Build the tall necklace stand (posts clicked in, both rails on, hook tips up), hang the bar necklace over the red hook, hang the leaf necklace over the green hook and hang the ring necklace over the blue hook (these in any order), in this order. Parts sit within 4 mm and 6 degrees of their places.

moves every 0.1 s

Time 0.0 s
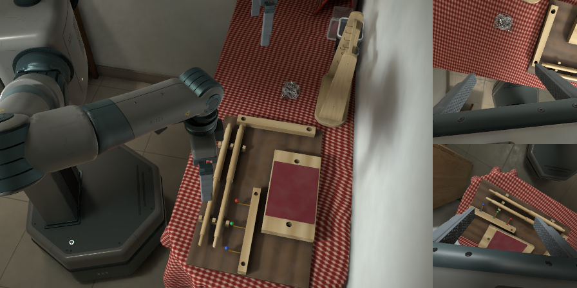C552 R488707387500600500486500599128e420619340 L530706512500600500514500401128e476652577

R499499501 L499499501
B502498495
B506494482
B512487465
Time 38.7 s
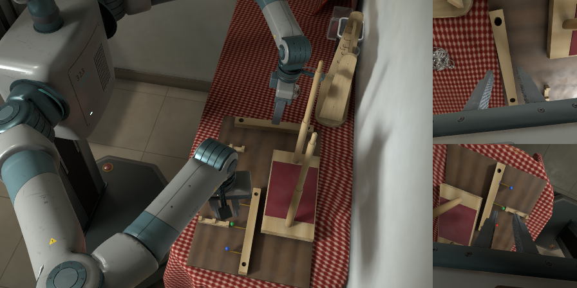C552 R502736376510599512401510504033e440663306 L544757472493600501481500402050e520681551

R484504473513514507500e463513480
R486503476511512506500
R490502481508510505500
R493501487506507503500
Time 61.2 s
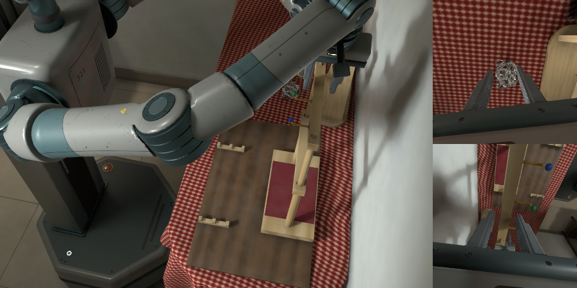C552 R552667417506597525402500521045e478631361 L562762519500600500599500490051e505665576

R479467498 L497515512500484500500
R463473495e481485480 L497514511501485500500
R448484492500500499503e474488463 L497512508501488500500
R438493488501500498500e467493450 L498512505500491500500
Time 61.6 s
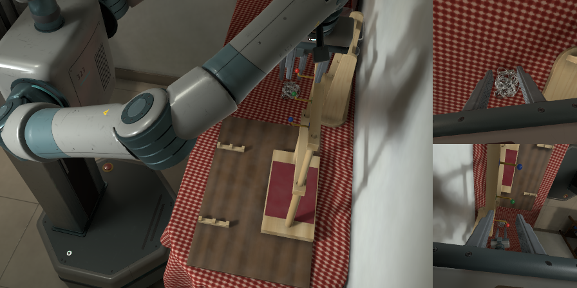C552 R540659416507597525402502522048e471626355 L562767523500600500600500507051e505667578

R436497484502499497508e464498446 L498513502500494499500
R441498478504498493500e459504441 L499514501
R448500473505498488510 L499513500
R459502467507497484500 L499509500500500500500
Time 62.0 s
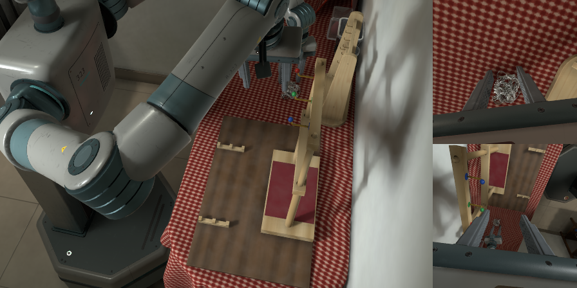C552 R520658409517594528403511520066e457626335 L561772524500600500599500511051e505669578

R470502464508497481510 L499504499500500500497
R478503463508497480500
R481502463508497480510e449534447 L500499500500500500497
R481502464508497480500e445536451
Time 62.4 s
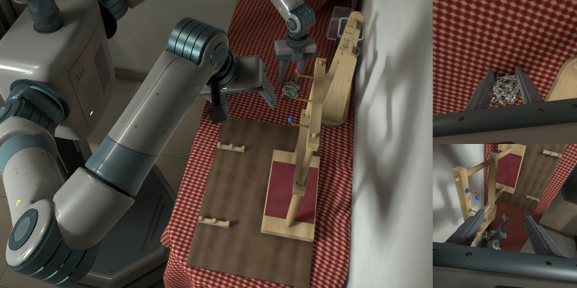C552 R512659396538585538407533519086e439636314 L562773524500600500599500511046e505670578

R481501464508497480510 L499499500500500500497
R480501464508497480500
R481500464508497480511 L499499500500500500497
R480500464508497479500 L499499500
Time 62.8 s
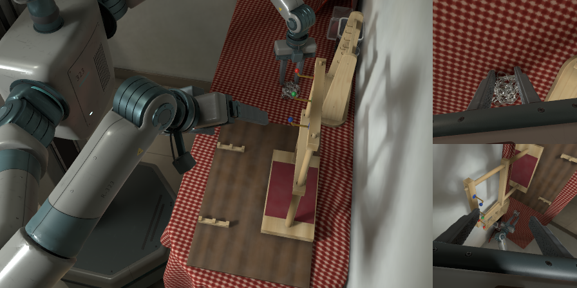C552 R507660385553571545416550520107e418650300 L561773523500600500599500511041e505670578

R480500464508497479510
R480500464508497479500
R480499464508497480508
R481499467508497481500
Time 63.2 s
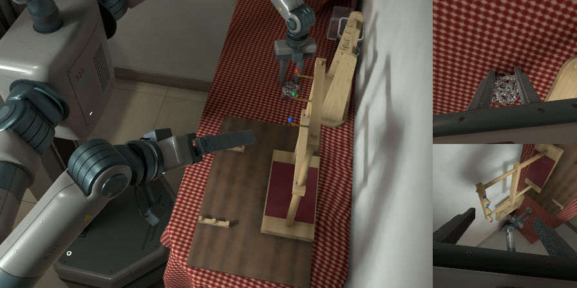C552 R499660371569549554432570523125e394666293 L561773523500600500599500511041e505670578

R482499471507497483503
R486499477505498486500
R490498483504498490500
R494498491
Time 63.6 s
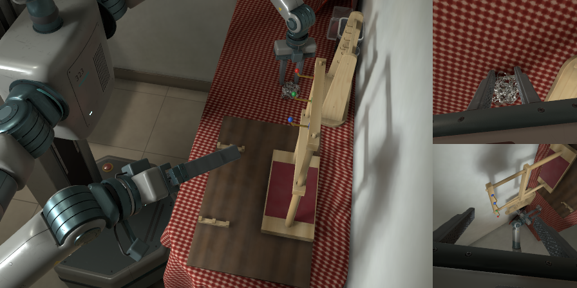C552 R494660363574534558444579526128e376675293 L561773523500600500599500511041e505670577

hold
hold
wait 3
L500499501
L500499502
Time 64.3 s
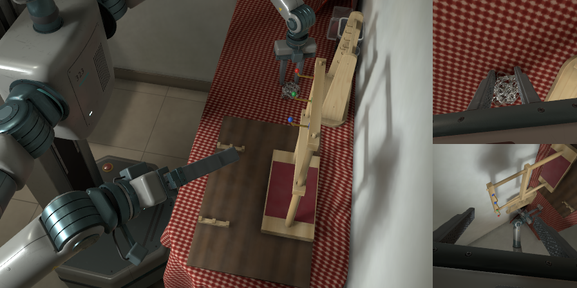C552 R494660363574533559444579526128e374675293 L561773523500600500599500511041e505670577

R499499502
hold
hold
hold
L499497500
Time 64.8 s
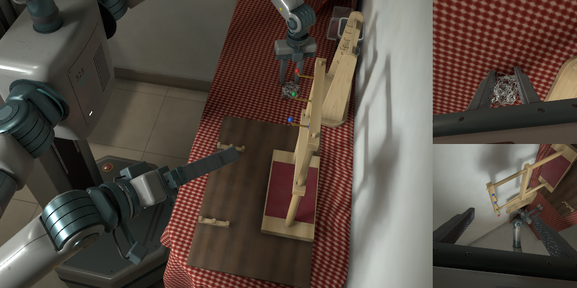C552 R494660363574533559444579526128e374675293 L562773524500600500599500511041e505670578

L499495500
L499490500
L499486500
L499479501500500499500
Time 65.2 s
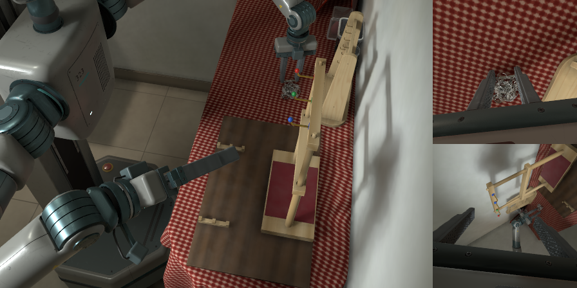C552 R494660363574533559444579526128e374675293 L562770524500600500599500511041e505669578

L499473501500500498500e495484503
L498464501500501497500e493481505
L498457501500501496500
L498450501501501495500
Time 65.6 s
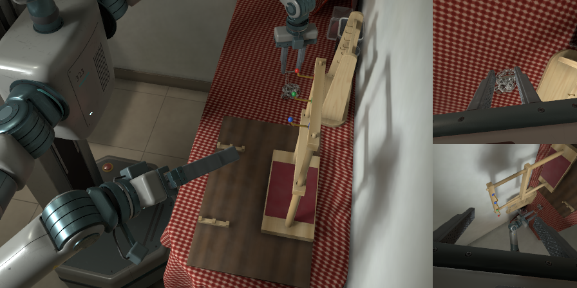C552 R494660363574533559444579526128e374675293 L561757524504600500599496510041e502663581

L497445501501500494500
L497441501501500493500
L496438502500501491500e481477513
L496436502500501490500e481477512
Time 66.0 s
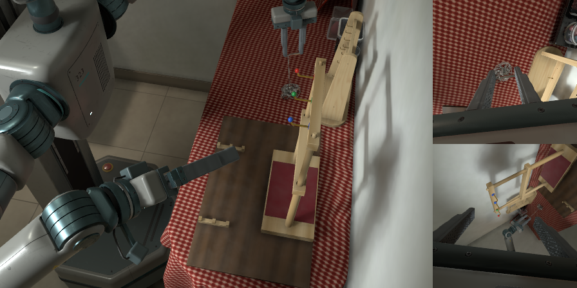C552 R494660363574533559444579526128e374675293 L560737524514599500599486509041e496656585

L496435502500501490500e480477512
L496434499501501490500e482477509
L496434498501501490500
L495435494501501489500
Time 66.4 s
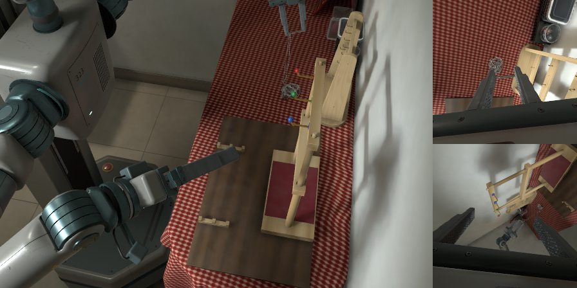C552 R494660363574533559444579526128e374675293 L559715524526597501596474508041e489648590

L494436490501501488500
L493438484501502487500e489477499
L492441479501502486500e492474494
L492446471501502486500e495472489
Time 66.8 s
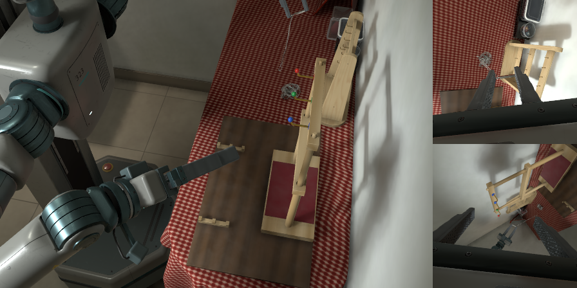C552 R494660363574533559444579526128e374675293 L557696519539592501592461506041e485641590

L491451464501501485500
L490456457500501485500
R499499500 L489460452500501485500
L489466448500502485500e508468468
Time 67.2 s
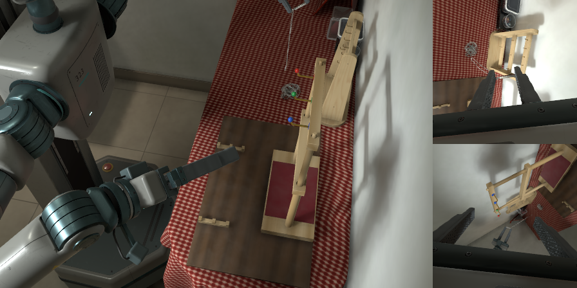C552 R494660363574533559444579526128e375675293 L554679503557582500582443504041e485631584

L488470445501502485500e510466462
L488474442501502485500e511466456
L487476440500502485500e512467451
L488478439500502484500e511468447
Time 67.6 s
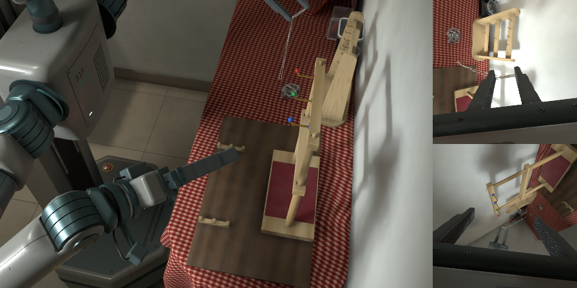C552 R494660363574533559444579526128e374675293 L549670483571571500571429502041e488619569

L487479439500502485500e510469443
L487479439500502485500e509471439
L487479439500502485500e506472436
L487479441500502485500e504475435
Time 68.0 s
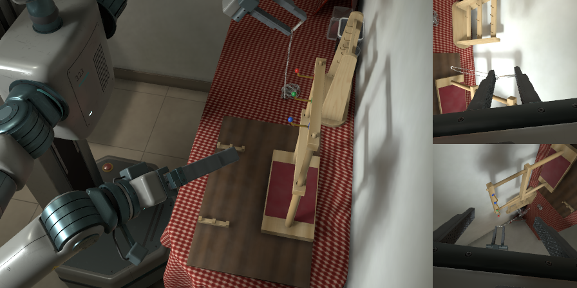C552 R494660363574533559444579526128e374675293 L545663461582557499557418501041e491608548

L487480443501502485500e501478435
L488481446501502487500e498482438
L489482451500502488500e496485442
L490484457500501489500e495489450
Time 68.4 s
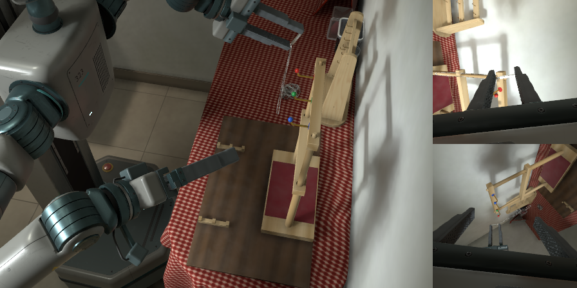C552 R494660362574533559444579526128e375675293 L541656442590544498544410499041e490601527

L491486465500501490500e495492457
L493490473500501492500e496495466
L495491480500501494500
L497494487
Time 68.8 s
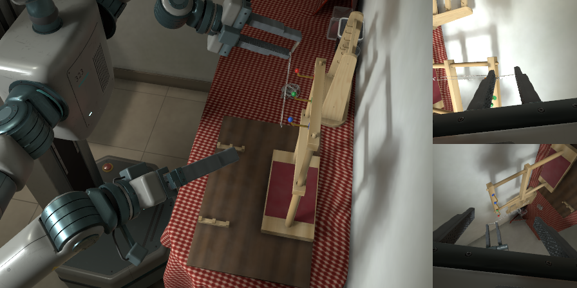C552 R494660362574533559444579526128e375675293 L539653433594535497535406499041e487598514

L497496493500501498500
L498498497
hold
L499499501
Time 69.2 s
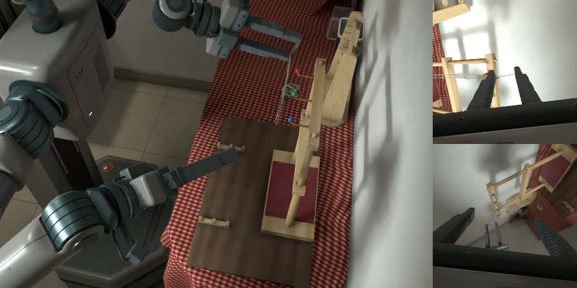C552 R494660363574533559444579526128e375675293 L538652431594534496534406499041e487598512

hold
hold
hold
hold
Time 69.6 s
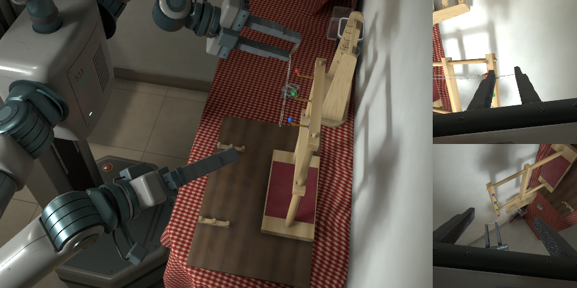C552 R494660363574533559444579526128e375675293 L538652431594534496534406499041e487598512

L499499503
hold
hold
hold
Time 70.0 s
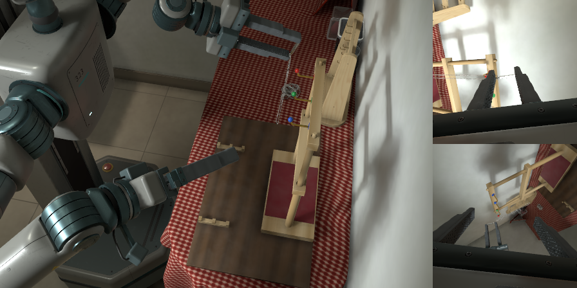C552 R494660363574533559444579526128e375675293 L538652431594534496534406499041e487598512

hold
hold
hold
hold
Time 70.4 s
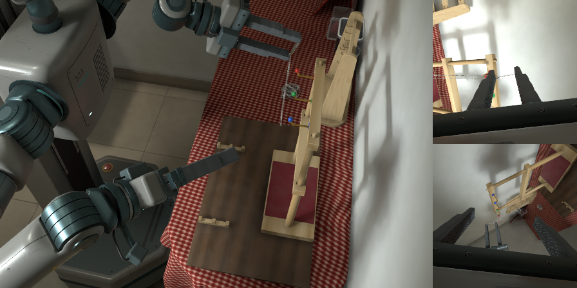C552 R494660363574533559444579526128e375675293 L538652431594534496534406499041e487598512

hold
hold
hold
hold
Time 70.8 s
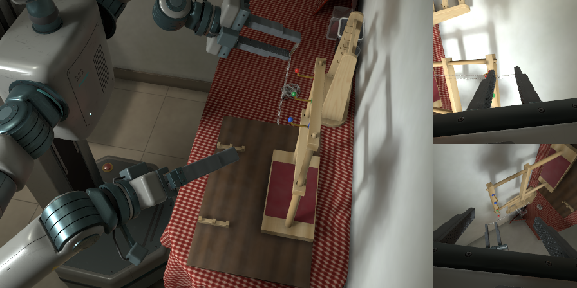C552 R494660363574533559444579526128e375675293 L538652431594534496534406499041e487598512

hold
hold
hold
hold
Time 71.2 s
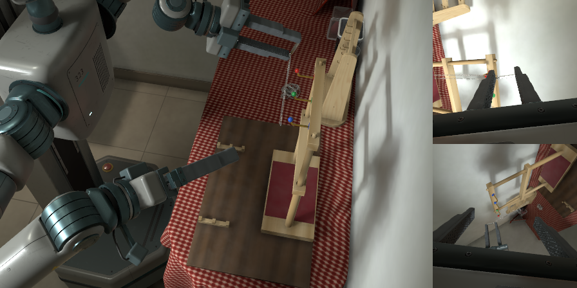C552 R494660363574533559444579526128e375675293 L538652431594534496534406499041e487598512

hold
hold
hold
hold
